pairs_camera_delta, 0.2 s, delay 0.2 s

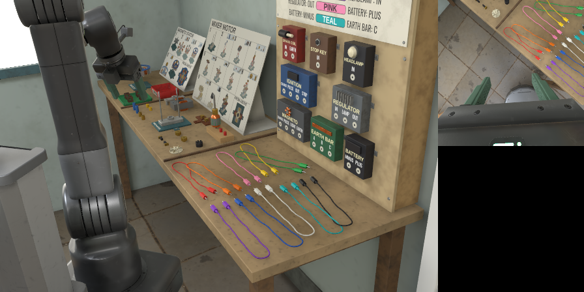R -244 -139 1234, 18 65 74, 94 9 -32, 77. Base. Camera 1541, -6 -91 -42

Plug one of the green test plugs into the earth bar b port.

position x=+60 y=-103 z=-10 rotation rx=+12.2 ry=+1.6 rz=-4.2 grip=-14
